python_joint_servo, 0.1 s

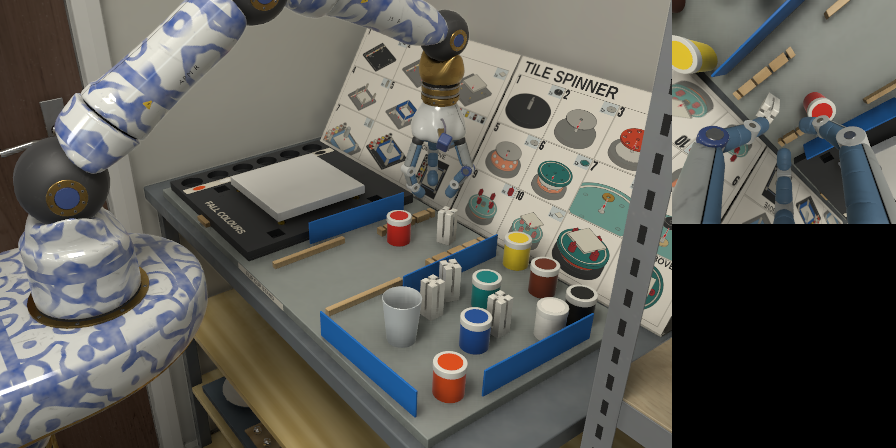R joints 9 46 6 70 -4 65 -118, 628 -58 120, -1 1 -100, -41 91 1, 40, tips 0 -28 147, 24 14 147, -24 14 147. Torso joints 572. Base. Camera -85 -847 644, 47 73 -49, 83 -56 -3
arm.servo_j([0.159, 0.802, 0.097, 1.225, -0.071, 1.131, -2.056])
arm.gripper.move(0.040)
arm.move_thumb(0.000, -0.028, 0.147)
arm.move_index(0.024, 0.014, 0.147)
arm.move_middle(-0.024, 0.014, 0.147)
torso.move(0.572)
base.move(0.000, 0.000, 0.000)

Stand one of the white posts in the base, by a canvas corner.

arm.servo_j([0.169, 0.855, 0.091, 1.179, -0.073, 1.114, -2.054])
